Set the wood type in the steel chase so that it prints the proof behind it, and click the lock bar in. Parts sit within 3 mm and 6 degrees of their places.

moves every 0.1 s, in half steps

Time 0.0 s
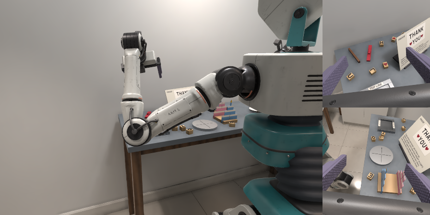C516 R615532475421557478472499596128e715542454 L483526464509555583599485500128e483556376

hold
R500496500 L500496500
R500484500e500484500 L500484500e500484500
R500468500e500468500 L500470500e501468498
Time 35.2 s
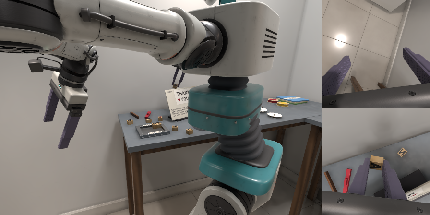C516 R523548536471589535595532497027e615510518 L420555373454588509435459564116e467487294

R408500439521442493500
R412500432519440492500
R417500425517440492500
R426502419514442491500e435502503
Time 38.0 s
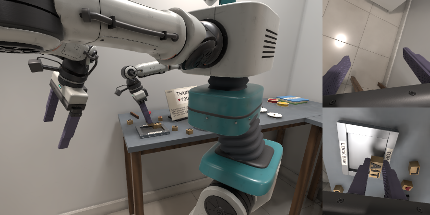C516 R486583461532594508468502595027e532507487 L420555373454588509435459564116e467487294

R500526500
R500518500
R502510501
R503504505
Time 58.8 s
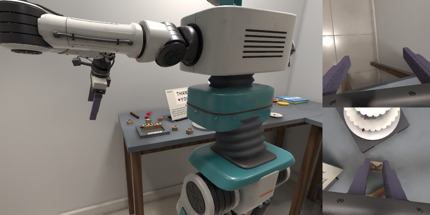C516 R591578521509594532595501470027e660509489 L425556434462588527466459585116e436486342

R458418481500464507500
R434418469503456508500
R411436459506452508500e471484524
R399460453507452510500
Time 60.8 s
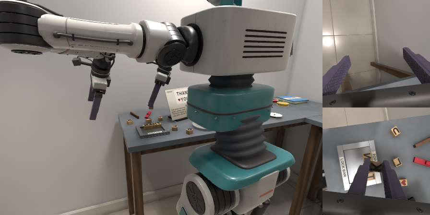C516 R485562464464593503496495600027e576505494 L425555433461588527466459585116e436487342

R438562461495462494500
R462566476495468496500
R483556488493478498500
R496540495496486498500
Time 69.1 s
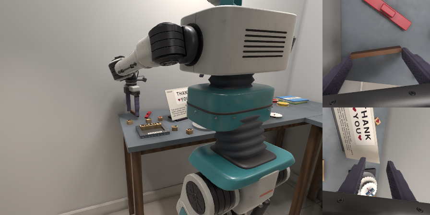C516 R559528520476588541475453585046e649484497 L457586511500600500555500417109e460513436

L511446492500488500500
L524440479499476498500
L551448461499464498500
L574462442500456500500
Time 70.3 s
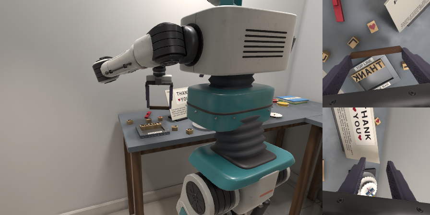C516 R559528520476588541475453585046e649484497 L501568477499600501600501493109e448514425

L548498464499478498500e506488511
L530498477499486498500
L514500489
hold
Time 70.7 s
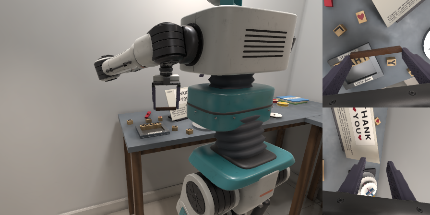C516 R559528520476588541475453585046e649484497 L508568472500600501600500505109e449512426

hold
hold
B500500505
B500500518
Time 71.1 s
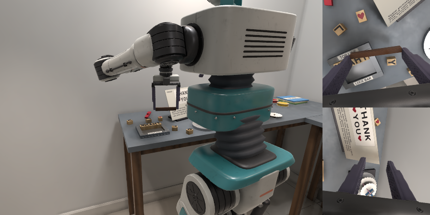C516 R558528520475588541475453585046e649484497 L507568471500600500600500506109e449512425

B500500536
R497500500 L497500500500498500500 B500500550
R496498501500498500500 B500500558
B500500558
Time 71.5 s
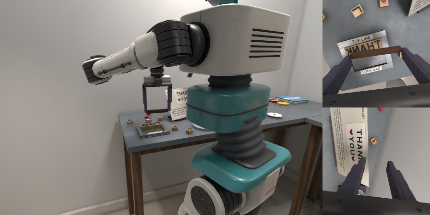C516 R538528517469588536461453579046e633484508 L495568461500600500597500522109e445512409

R500500500 B500500551
B500500537
B500500518
R503500501 L503500501
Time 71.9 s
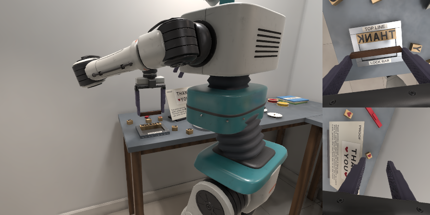C516 R526528514466588533454453575046e619484515 L489568454500600501595500531109e444512395

R504500500
hold
hold
L500522500
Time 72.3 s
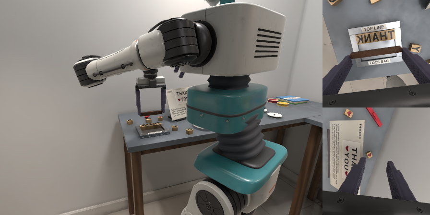C516 R527528514465588533454453576046e620484515 L489568455500600501595500531109e444512395

L500542500
L499550498
L499548498
L499540498498500505500
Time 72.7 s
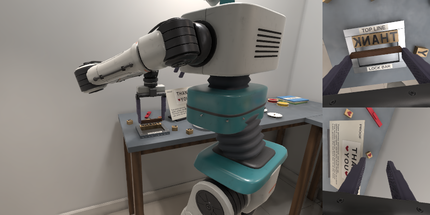C516 R527528514465588533454453576046e620484515 L489579454499600500595501531109e445517394

L499530503497500508500
L501526502499500507500
L502524499499500507500
L502518499
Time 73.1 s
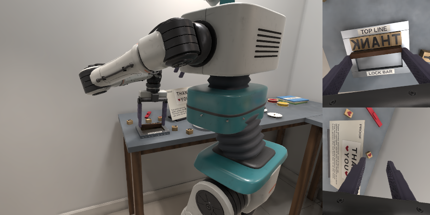C516 R527528514466588533454453576046e620484515 L489585454494600498595507531109e447519396

L503508501
L503504503
L505502502
L503502501501500497500
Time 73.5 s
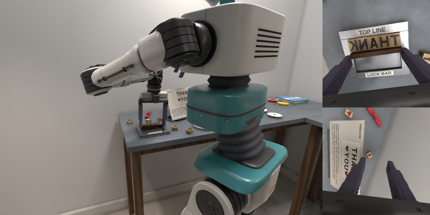C516 R527528514465588533454453576046e620484515 L490586455494600498595507531109e448520397

L502504499502500495500
L502506499502500495500
L500508500501500493500
L499508503501500493500
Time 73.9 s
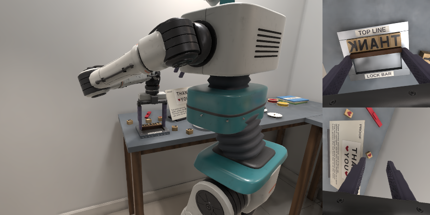C516 R527528514465588533454453575046e620484515 L490587455499600500595501531109e447521394

L499508503
L499506503
L500502504
L499500503
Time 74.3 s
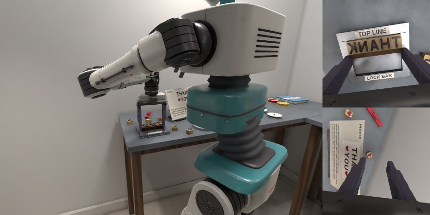C516 R527528514465588533454453576046e620484515 L490588455499600500595501531109e447521394

L499500503
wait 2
L500500500502500499510
L500500500502500499508
hold
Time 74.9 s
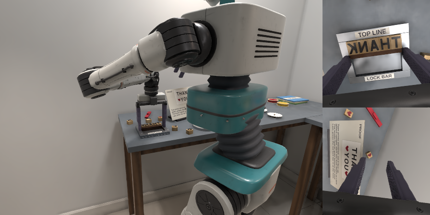C516 R527528514465588533454453576046e620484515 L490588455500600500595500531119e446521394

hold
R499508507498504501500 L500498500
R496522517492512501500 L500490500
R491540532486522503500 L500480500
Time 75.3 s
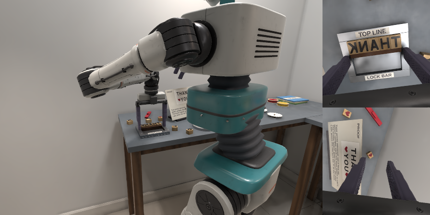C516 R526531516467589532459456580046e620485515 L490586455500600501595500531117e446521394

R487556547483532507500 L500470500
R484564556482540509500 L494460500508498503460
R483568559482546509500 L484448502525496509460
R483572559480550510500 L462448496538496515460
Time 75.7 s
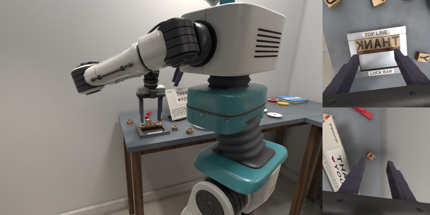C516 R523546529471591529490467594046e617491516 L487577456495599514594501533077e444517391

R484576556480552508500 L434454486544494517469
R487580547476550505500 L415464477540490518500
R491588532472548501500 L407478469531490518500
R499586518471544497500e466528501 L403486464519490514500
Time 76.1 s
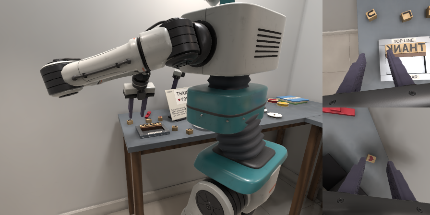C516 R520564538479596519527487595046e610499516 L468570450480590538592503540046e437514367

R501576508474536494500e463524500 L399492459507488512500
R503560501478526494500e470520500 L400494457499486509500
R501544497484518493500 L401494454492486507500
R502526499491510495500 L401492454490488508500
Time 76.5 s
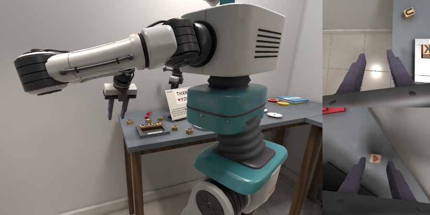C516 R521576538486599508544499590046e603503516 L446568440470589535587510548046e436508349

L402494456490488508500
L410494459494488507500
L424494466499490507500
L442496474501494508500
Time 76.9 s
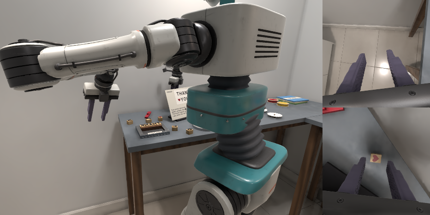C516 R521577538487599507544499590046e603504516 L427567432463588530582516555046e438504339

L461496484502496506500
R500500500 L477498490
hold
hold
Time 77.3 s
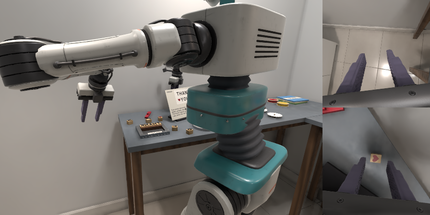C516 R521577538487599507544499590046e603504516 L423566430462587530581517556046e439503335

hold
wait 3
L503500501
hold
hold
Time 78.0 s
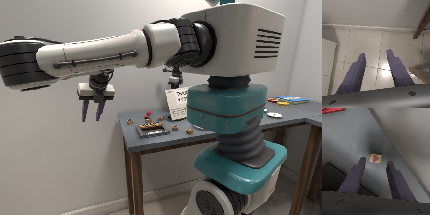C516 R521577538487599507544499590046e603504516 L423566430461587530581517556046e439503336

hold
R497514499499500503500
R496530500499498503500
R498538501
